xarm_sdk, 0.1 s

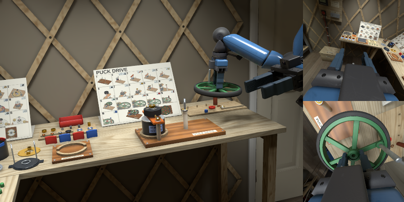R 534 -328 191, 8 -3 -100, 23 -97 4, 39. L 482 402 344, 89 41 -20, 42 -91 0, 56. Base. Camera 618 1168 531, 15 -95 -26, -99 -13 -7
right.set_servo_cartesian([533.7, -327.5, 190.7, 177.6, -4.0, 13.3])
right.set_gripper_position(348)
left.set_servo_cartesian([482.4, 401.7, 344.0, -178.6, -78.4, 23.6])
left.set_gripper_position(506)
base.move(0.0, 0.0, 0.0)

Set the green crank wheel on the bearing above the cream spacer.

right.set_servo_cartesian([548.0, -317.2, 200.7, 178.4, -4.7, 4.5])
right.set_gripper_position(3)
left.set_servo_cartesian([481.6, 402.5, 344.1, -179.0, -78.5, 23.9])
base.move(0.1, 0.0, 0.0)
